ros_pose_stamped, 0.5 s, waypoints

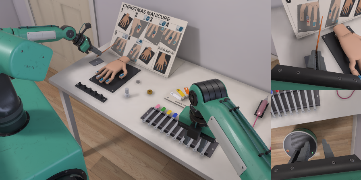R 469 -214 184, 1 0 -100, 28 -96 0, 36. L 593 580 59, 66 -24 -71, -34 -94 1, 4. Base. Camera 63 -448 793, 45 59 -67, 79 -61 0
right_pose: {position: {x: 0.4688, y: -0.2143, z: 0.1838}, orientation: {x: -0.990, y: -0.140, z: -0.003, w: 0.000}}
right_gripper: {position: 0.0357}
left_pose: {position: {x: 0.5925, y: 0.5796, z: 0.0587}, orientation: {x: 0.912, y: -0.157, z: 0.374, w: 0.069}}
left_gripper: {position: 0.0040}
base: {forward: 0.0000, left: 0.0000, turn_left: 0.000}

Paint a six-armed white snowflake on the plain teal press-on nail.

right_pose: {position: {x: 0.4685, y: -0.2143, z: 0.1839}, orientation: {x: -0.990, y: -0.141, z: -0.003, w: 0.001}}
left_pose: {position: {x: 0.6070, y: 0.5737, z: 0.0531}, orientation: {x: 0.911, y: -0.157, z: 0.374, w: 0.070}}
left_gripper: {position: 0.0039}
base: {forward: -0.0001, left: 0.0000, turn_left: 0.000}
